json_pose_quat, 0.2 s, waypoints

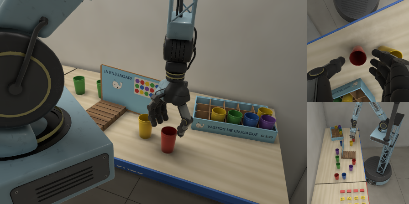R 509 122 117, 0 0 -100, -15 99 0, 75, tips 0 -50 176, 30 48 178, 0 48 178, -30 48 178. Base. Camera 47 -386 584, 53 70 -49, 82 -58 5
{"arm": {"position": [0.509, 0.122, 0.117], "rotation": [0.000, -0.075, 0.997, 0.001], "gripper": 0.075, "thumb": [0.000, -0.050, 0.176], "index": [0.030, 0.048, 0.178], "middle": [0.000, 0.048, 0.178], "ring": [-0.030, 0.048, 0.178]}, "base": [0.000, 0.000, 0.000]}

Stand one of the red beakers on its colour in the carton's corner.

{"arm": {"position": [0.510, 0.122, 0.103], "gripper": 0.071, "thumb": [0.000, -0.049, 0.176], "index": [0.030, 0.047, 0.178], "middle": [0.000, 0.047, 0.178], "ring": [-0.030, 0.047, 0.178]}}
